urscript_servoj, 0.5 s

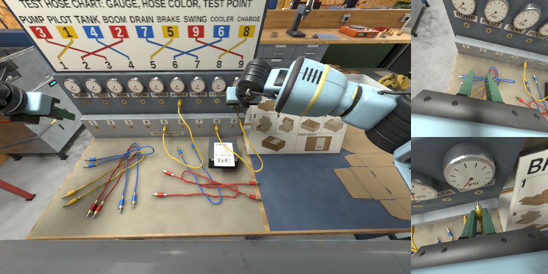R joints 106 28 -89 89 -121 73 -117, 639 -124 199, 57 2 -82, 3 -100 -1, 13. L joints 124 82 -98 114 -104 68 -145, 501 437 259, 57 0 -82, 0 -100 -1, 27. Torso joints 477. Base. Head 0 47. Camera 144 0 548, 68 0 -73, 0 -100 0
servoj([1.8550, 0.4895, -1.5518, 1.5483, -2.1100, 1.2794, -2.0336]) # right
rq_move(224) # right
servoj([2.1726, 1.4246, -1.7150, 1.9956, -1.8074, 1.1947, -2.5234]) # left
rq_move(193) # left
set_torso([0.477])
set_base([0.000, 0.000, 0.0000])
set_head([0.0006, 0.8193])

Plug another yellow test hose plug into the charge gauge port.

servoj([1.8547, 0.4645, -1.5454, 1.4459, -2.0765, 1.2545, -2.1115]) # right
rq_move(255) # right
set_head([0.0005, 0.8182])
